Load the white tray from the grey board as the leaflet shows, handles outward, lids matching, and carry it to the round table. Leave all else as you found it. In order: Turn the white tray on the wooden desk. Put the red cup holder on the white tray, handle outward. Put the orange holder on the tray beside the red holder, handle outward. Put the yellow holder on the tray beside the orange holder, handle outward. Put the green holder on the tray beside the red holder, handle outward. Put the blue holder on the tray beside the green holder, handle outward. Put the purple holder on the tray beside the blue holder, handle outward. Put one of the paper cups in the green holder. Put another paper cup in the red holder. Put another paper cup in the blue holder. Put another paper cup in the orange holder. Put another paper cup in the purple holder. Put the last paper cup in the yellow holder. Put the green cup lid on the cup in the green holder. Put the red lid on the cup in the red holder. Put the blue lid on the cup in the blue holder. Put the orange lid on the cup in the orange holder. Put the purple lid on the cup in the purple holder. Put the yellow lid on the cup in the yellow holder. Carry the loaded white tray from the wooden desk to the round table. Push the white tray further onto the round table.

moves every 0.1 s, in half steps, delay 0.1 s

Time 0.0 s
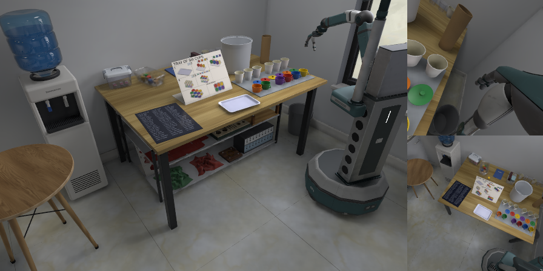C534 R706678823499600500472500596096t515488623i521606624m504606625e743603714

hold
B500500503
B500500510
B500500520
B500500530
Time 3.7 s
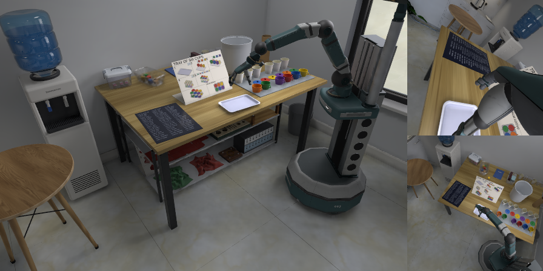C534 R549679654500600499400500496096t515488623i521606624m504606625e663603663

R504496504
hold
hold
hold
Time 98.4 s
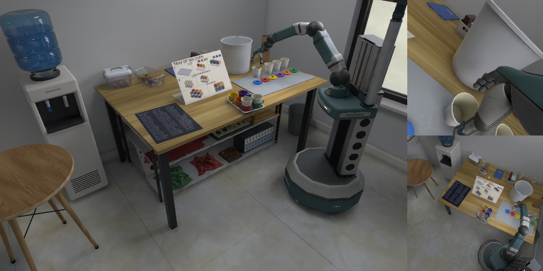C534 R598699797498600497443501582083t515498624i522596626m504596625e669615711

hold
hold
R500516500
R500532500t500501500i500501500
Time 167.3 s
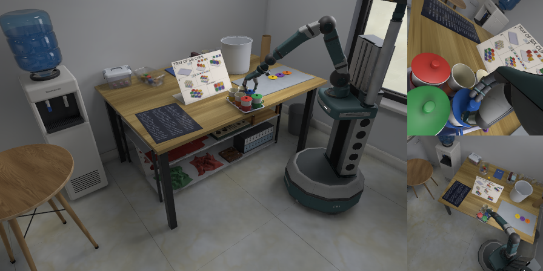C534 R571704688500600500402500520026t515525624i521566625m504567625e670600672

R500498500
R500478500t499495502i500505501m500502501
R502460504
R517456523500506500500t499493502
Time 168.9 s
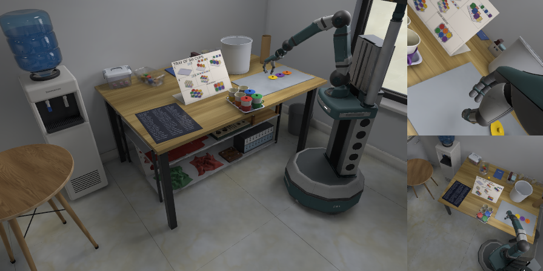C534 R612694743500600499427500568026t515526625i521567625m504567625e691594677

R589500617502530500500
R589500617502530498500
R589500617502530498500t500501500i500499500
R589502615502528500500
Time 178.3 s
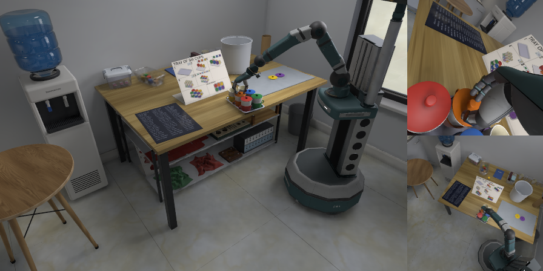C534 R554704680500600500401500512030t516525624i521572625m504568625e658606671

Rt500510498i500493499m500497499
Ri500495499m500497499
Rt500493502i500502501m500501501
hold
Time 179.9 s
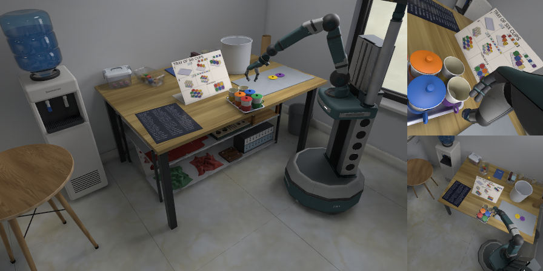C534 R580694714500600499408500540026t515526624i521568625m504567625e680597676

R585500613502528500500i500499500
R585502613502530500500
R585500615500530498500
R587500615500530498500
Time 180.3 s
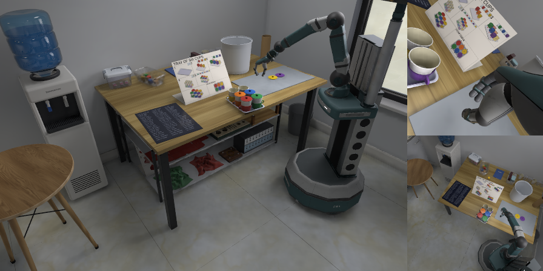C534 R598694736499600500419500559026t515526624i521567625m504567625e685596679

R587500615502530500500
R589500615502530500500
R589500615500530498500
R589502613500528498500
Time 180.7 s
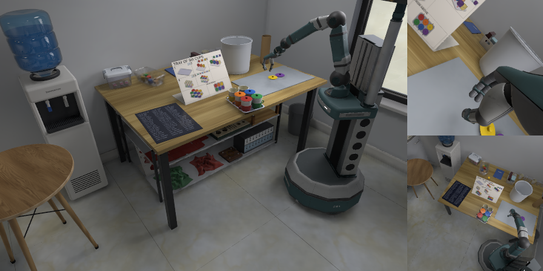C534 R615694759499600500434500575026t515526624i521567625m504567625e688596685

R589500615502528500500
R589500615502528500500
R589502613502526500500
R587512607502524498500
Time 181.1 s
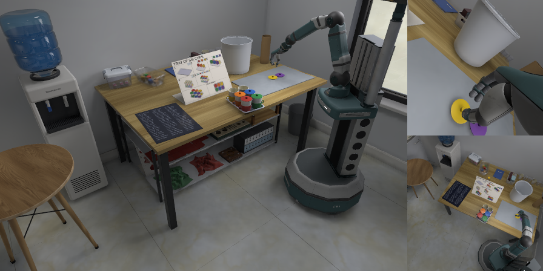C534 R633694782500600499451500587026t515526624i521567625m504567625e689599694

R578526595502520498500
R554554567502514500500
R530574536
R515572513502502500500
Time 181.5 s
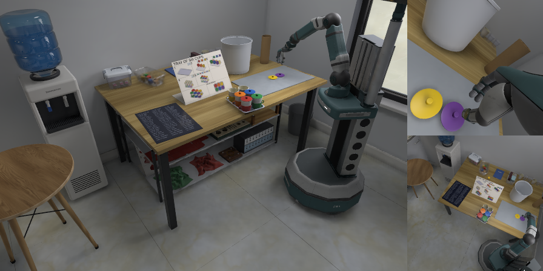C534 R645700798500600499462500593026t515526624i521567625m504567625e689603703

R506556504
R502530502500500500500
hold
hold
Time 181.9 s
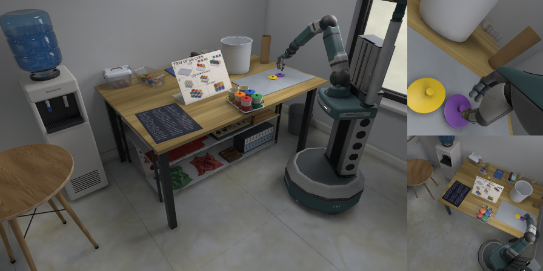C534 R647712800500600500463500593026t515526624i521567625m504567625e687607709

hold
R500520500
R500540500
R500548500t500504499i500497499m500499499
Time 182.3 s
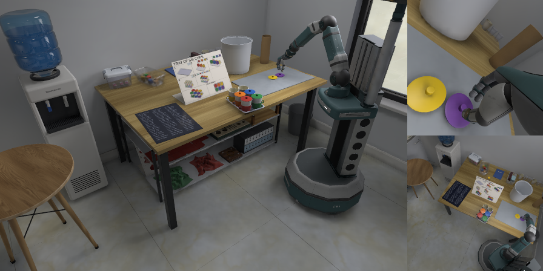C534 R647716800500600500463500593026t515526624i521567625m504567625e686608711

R500540500t500502500i500498500m500497500
R500524498t500504500m500499500
Rt500506499i500497500m500499500
Rt500499500i500501500
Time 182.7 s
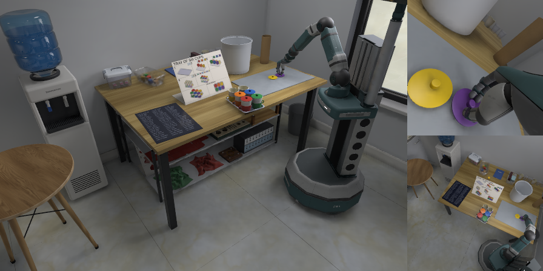C534 R647722800500600500463500593021t516529624i521565625m504566625e685610713

Rt500498500i500501500m500499500
Rt500502501i500496501m500496501
R500502500t500503500i500496500
Rt500504500i500495500m500495500
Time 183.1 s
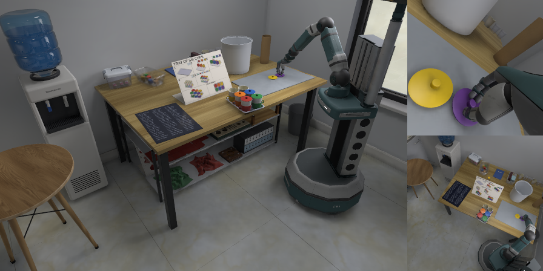C534 R647722800500600500463500593016t516532624i521562626m504563626e685610713

Rt500505500i500493500m500494500
Ri500495500m500494500
Rt500499500i500494500m500495500
Rt500502499i500496499m500499499
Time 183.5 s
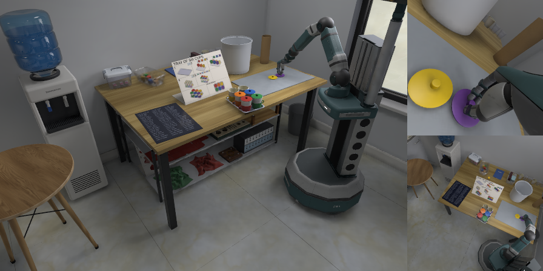C534 R647722800500600500463500593010t516533625i521558626m504558626e685610713

Rt500507498i500495498m500499499
Rt501512497i500494498m500499499
Rt501514496i499493497m500497498
Rt501512496
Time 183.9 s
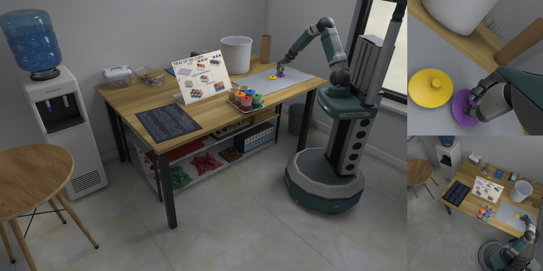C534 R647722800500600500463500593008t516534625i522557626m504557625e685610714

Ri499492497m500496498
R502498500t501511497
R502480500
R500456502
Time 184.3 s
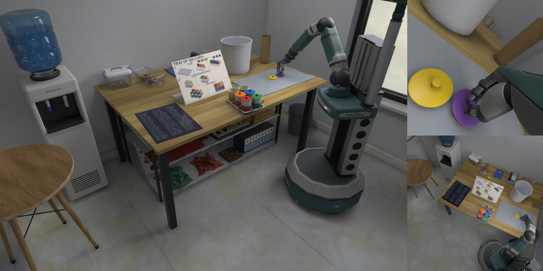C534 R647721800500600500463500593007t515534624i521556626m504557625e685610713

R500430502
R500414498
R496400494
R487400485500496500500
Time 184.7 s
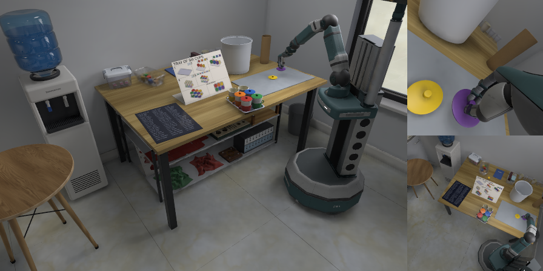C534 R646703799500600500463500593007t515534624i521556626m504557625e688604704

R459430456500488500500
R431464426500482500500
R416488409500478500500
R412496403498476500500
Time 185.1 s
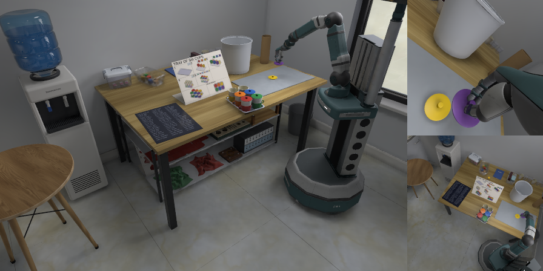C534 R637693788500600501454499589007t515534624i521556626m504557625e689600696

R410500401498474500500
R408502402500472500500
R408502402500472500500
R405502398498472500500
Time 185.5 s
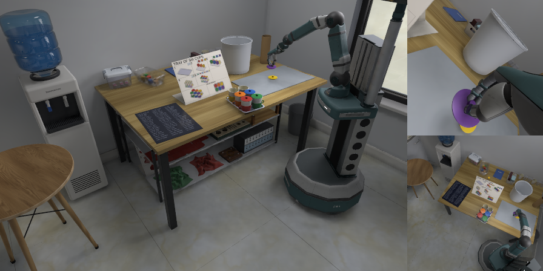C534 R616693766500600501435500576007t515534624i521556626m504557625e687597686

R405500398498472500500
R407500398498472500500
R405502398498472502500
R405502398498472502500
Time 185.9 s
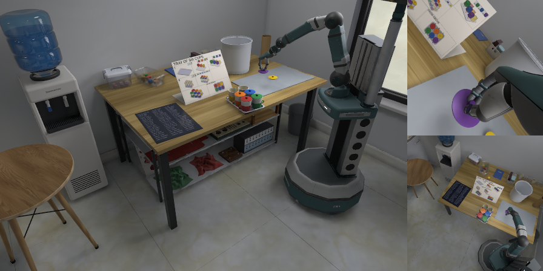C534 R597693745501600500421500561007t515534624i521556626m504557625e683597682

R407500396498472502500
R407502396498474502500
R407502398498474502500
R410502399500474500500
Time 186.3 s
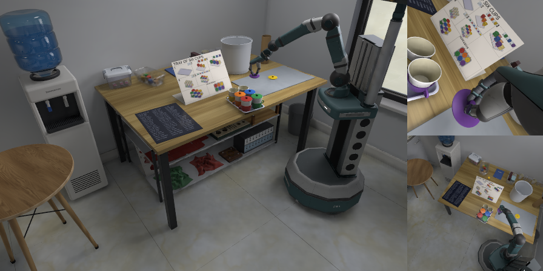C534 R581693727500600500412500547007t515534624i521556626m504557625e678598680

R420502409500478500500
R431504420498482502500
R448508441498488502500
R465514460500492502500
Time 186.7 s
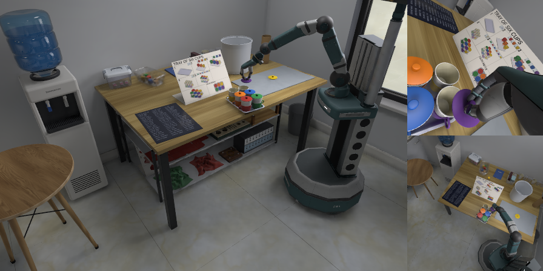C534 R564693708501600500405501532007t515534624i521556626m504557625e668602677

R483510479
R493504490500498500500
hold
hold
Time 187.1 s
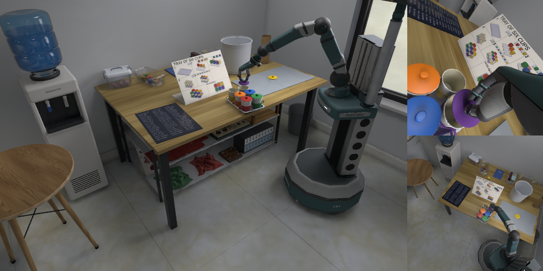C534 R562695706500600500405500530007t515534624i521556626m504557625e666602677

R500516498t502512496m500497499
R500530498
R498534498t502510497i499494498
R498530500t501508498
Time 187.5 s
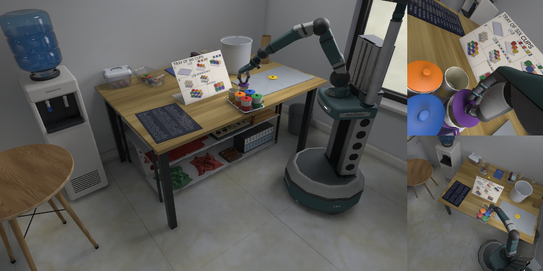C534 R562700705500600500405500530007t515535624i521557626m504558625e664604678

R500524500
R500518500t501506498i500495498m500498499
R502510500t500503500i500498500m500499500
Rt500499500i500501500m500501500
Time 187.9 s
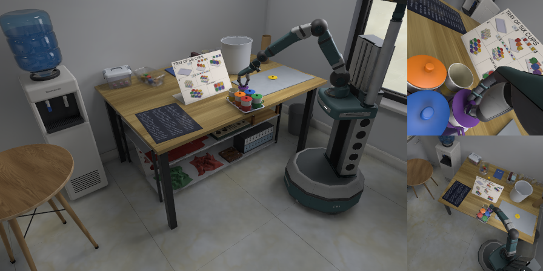C534 R562704705500600500405500530008t515534625i521557626m504557625e662605678

R500502500t500497500i500504500m500504500
Rt500495500i500506500m500506500
Rt500490499i500513499m500510499
Rt500490499i500513499m500508500
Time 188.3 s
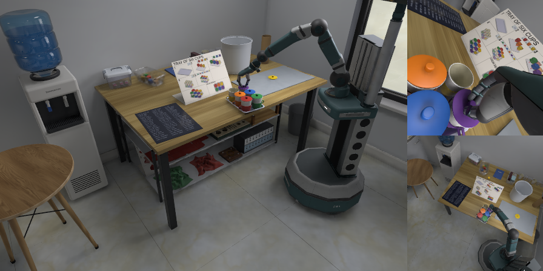C534 R562704705500600500405500530018t515530624i521562625m504564625e662605678

Rt500491499i500511499m500504500
Rt500494500i500507500
Rt500499500i500501500
Rt500503501i500498501
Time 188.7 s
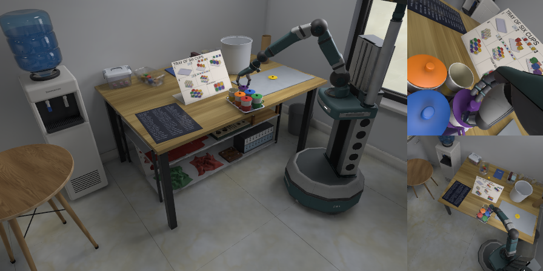C534 R562704705500600500405500530034t515521624i521573625m504567625e662605678

Rt500504501
Ri500497500
Ri500499500
Rt500506499i500496500m500498500
Rt501510498i500494499m501497499
Rt500501500i500498500m500501500
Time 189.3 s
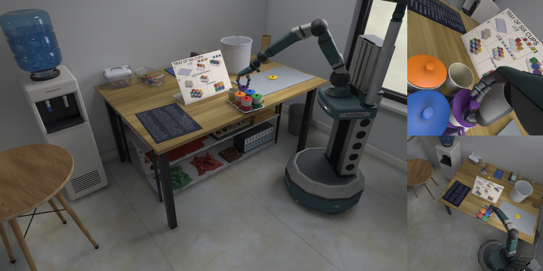C534 R562704705500600500405500530027t515526624i521569625m504567625e662605678

Rm500502500
hold
Rt500496500
Rt500496500
R500498500
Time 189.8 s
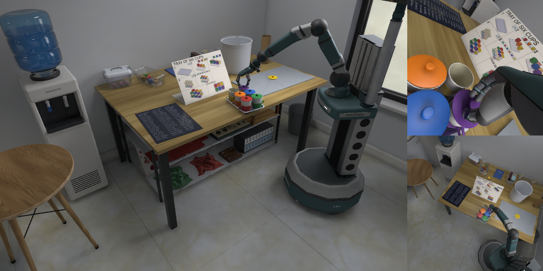C534 R562704705500600500405500530027t515526624i521567625m504568625e662605678

R500480500
R504462504t500500501
R519456523500506500500t500501500
R537460546500512500500
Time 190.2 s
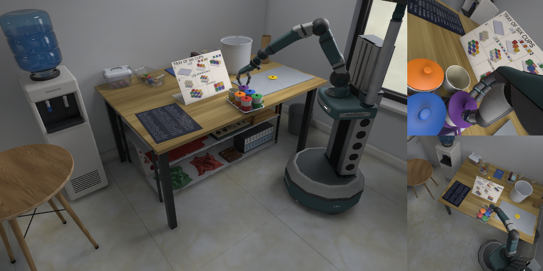C534 R564697707500600500405500531028t515525625i521568625m504568625e666602678

R559476572500518500500
R574492592500522500500t500502500
R583500603500524500500t500501500
R585500607500526500500
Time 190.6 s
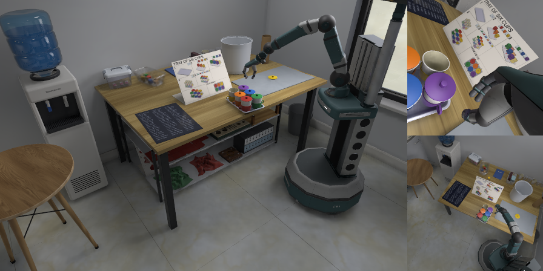C534 R578694725500600500411500546027t515526624i521568625m504568625e674599680

R587500607500528498500
R589500609500528498500t500501500
R589502611502528500500t499500500i500499500m500499500
R589500611502528500500
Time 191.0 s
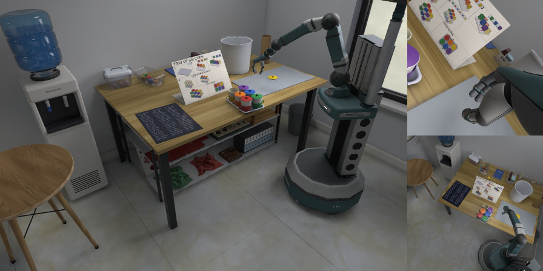C534 R594694744500600499421500561026t515527624i521568625m504568625e679598683

R589500609502528498500
R589500609500528498500t500501500
R589500611502528500500t501500500
R589502609502526500500
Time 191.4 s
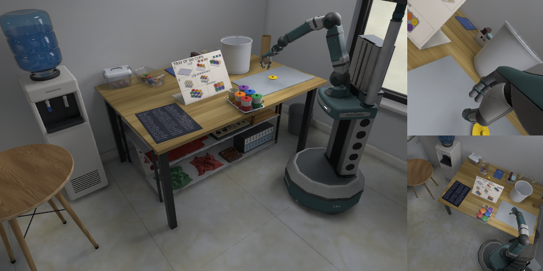C534 R613694769499600500437500578025t515527624i521567625m504567625e684598690

R589512605500524498500
R580526595500522498500
R554554565502514500500
R530574532502508500500
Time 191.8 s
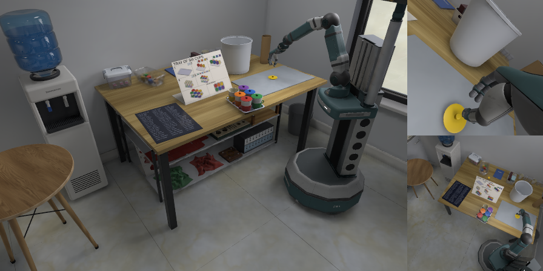C534 R627698786500600499449501586025t515527624i521567625m504567625e685601697

R515572513
R508556505
R502530502
hold
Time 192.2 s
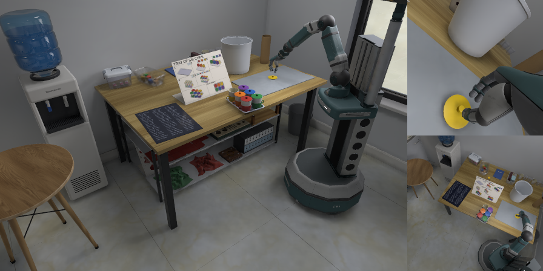C534 R630712789500600500451500587025t515527624i521567625m504567625e682605705

hold
hold
R500520500
R500540500
R500546502t500504499i500498500m500499500
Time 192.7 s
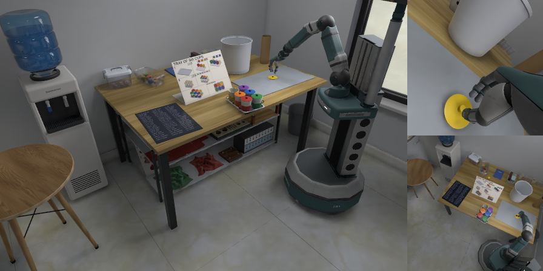C534 R630715789500600500451500587025t515527624i521567625m504567625e681607707

R500540500t500502500m500498500
R500524500t500503500m500499500
Rt500506499i500496499m500498500
Rt500501500i500499500m500499500
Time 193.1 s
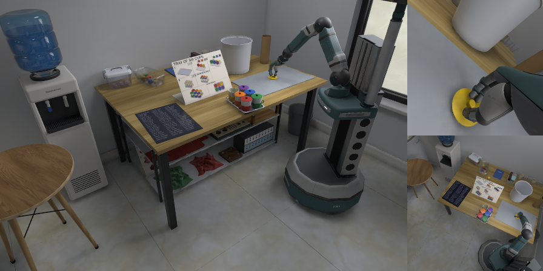C534 R630722789500600500451500587021t516529624i521565625m504566625e679609709

Rt500504499i500497499m500498500
Rt499502501i500497501m500496501
R500500500m500496500
R500502500i500497501m500495500
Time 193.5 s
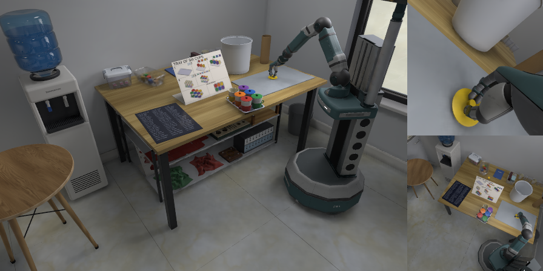C534 R630722789500600500451500587013t515533624i521561626m504562626e679609709

Rt500504500i500494500m500494500
Rt500501500i500493500
Ri500498500m500495500
Rt500505499i500497499m500499499
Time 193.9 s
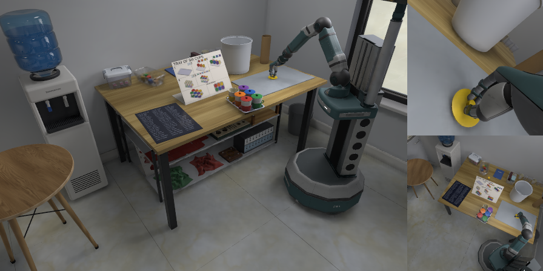C534 R630722789500600500451500587009t515533625i521558626m504557626e679609709

Rt501510497i500496498m500499499
Rt501514496i500493497m500498498
Ri499492497
hold
Rt501511496
R500498500
R502482500
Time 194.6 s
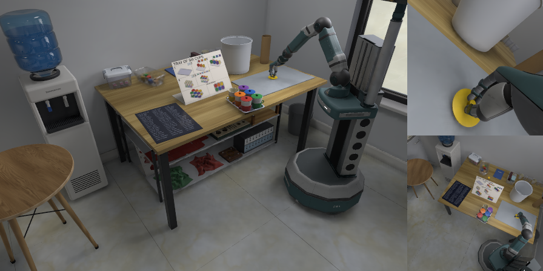C534 R630722789500600500451500587007t515535624i521558626m504558625e679609709

R502458500
R500432500
R498412500
R496402494500498500500
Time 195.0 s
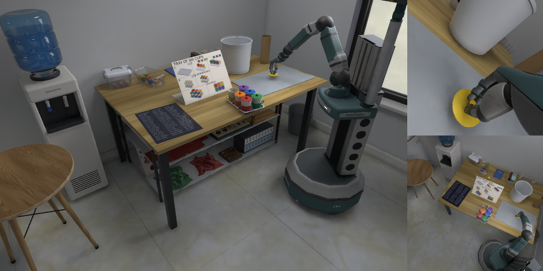C534 R630711789500600500451500587007t515535624i521558626m504558625e683604703

R487402487500496500500
R461430458500488500500
R431462428498480500500
R416486411498476500500
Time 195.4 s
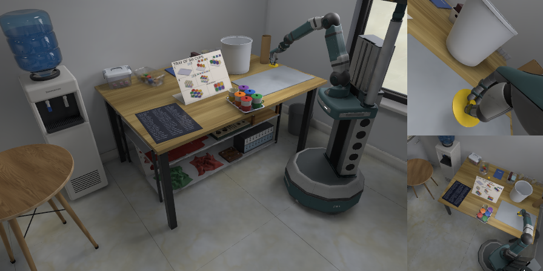C534 R624694783500600500446500584007t515535624i521558626m504558625e685600693

R412496405500474500500
R408502404500474500500
R406502402498474500500
R406502402498474500500
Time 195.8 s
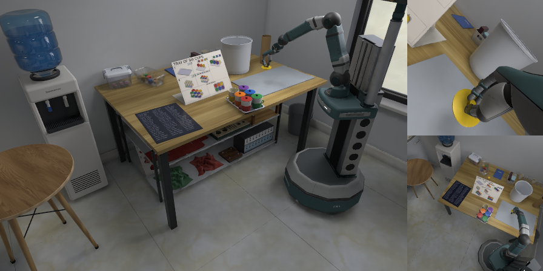C534 R606693763500600500431500572007t515535624i521558626m504558625e682599688

R406500402500474502500
R406500400500474502500
R406502400498474500500
R405502398498474500500
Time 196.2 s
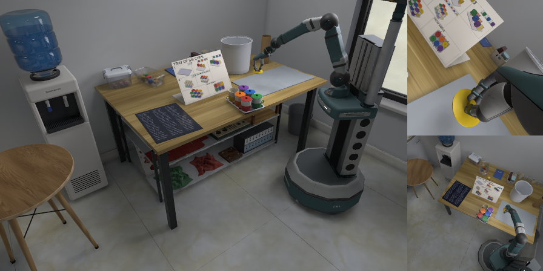C534 R587692743500600500418500557007t515535624i521558626m504558625e676599684

R405502398500474500500
R408500400500476502500
R408502400498476502500
R408502400498478502500
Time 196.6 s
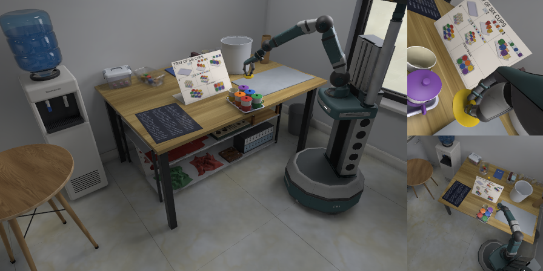C534 R568692723500600500409500541007t515535624i521558626m504558625e667602681

R410502401500478502500
R420502413500480502500
R433504424500484500500
R450510443498490500500
